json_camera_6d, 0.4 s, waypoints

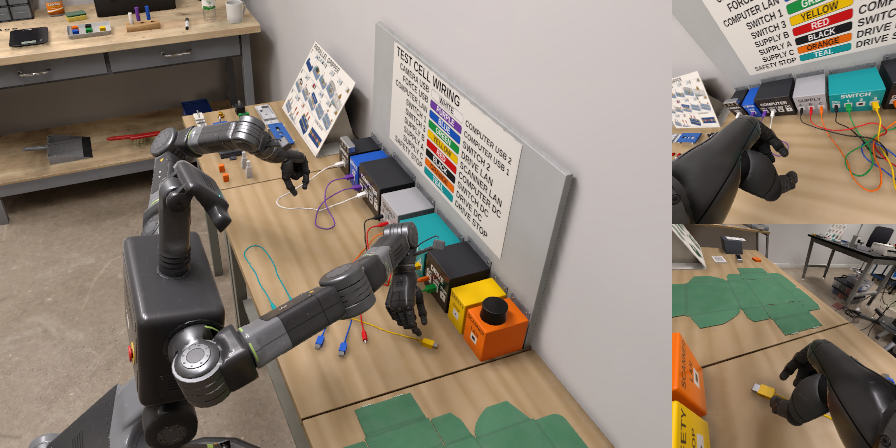R 205 247 1565, 41 83 37, -43 53 -73, 13, tips 15 27 124, 15 67 125, 6 44 74, -10 40 66, -21 39 60. L -97 -96 1719, 20 87 44, -63 46 -62, 12, tips 14 -28 124, 15 -66 126, 7 -43 74, -10 -40 66, -21 -39 59. Base. Camera 1183, 0 -81 -59
{"right": {"position": [0.205, 0.247, 1.565], "rotation": [0.806, -0.139, -0.575, -0.427, 0.535, -0.729], "gripper": 0.013, "thumb": [0.015, 0.027, 0.124], "index": [0.015, 0.067, 0.125], "middle": [0.006, 0.044, 0.074], "ring": [-0.010, 0.040, 0.066], "little": [-0.021, 0.039, 0.060]}, "left": {"position": [-0.097, -0.096, 1.719], "rotation": [0.748, 0.156, -0.646, -0.633, 0.460, -0.622], "gripper": 0.012, "thumb": [0.014, -0.028, 0.124], "index": [0.015, -0.066, 0.126], "middle": [0.007, -0.043, 0.074], "ring": [-0.010, -0.040, 0.066], "little": [-0.021, -0.039, 0.059]}, "base": [0.000, 0.000, 0.000]}

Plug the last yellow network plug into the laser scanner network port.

{"right": {"position": [0.225, 0.286, 1.581], "rotation": [0.806, -0.141, -0.575, -0.427, 0.535, -0.729], "gripper": 0.013, "thumb": [0.015, 0.027, 0.124], "index": [0.016, 0.067, 0.125], "middle": [0.006, 0.044, 0.074], "ring": [-0.010, 0.039, 0.066], "little": [-0.021, 0.039, 0.060]}, "left": {"position": [-0.097, -0.096, 1.718], "rotation": [0.748, 0.157, -0.645, -0.633, 0.460, -0.622], "gripper": 0.012, "thumb": [0.015, -0.028, 0.124], "index": [0.015, -0.066, 0.125], "middle": [0.007, -0.043, 0.074], "ring": [-0.010, -0.040, 0.066], "little": [-0.021, -0.039, 0.060]}, "base": [0.000, 0.000, 0.000]}
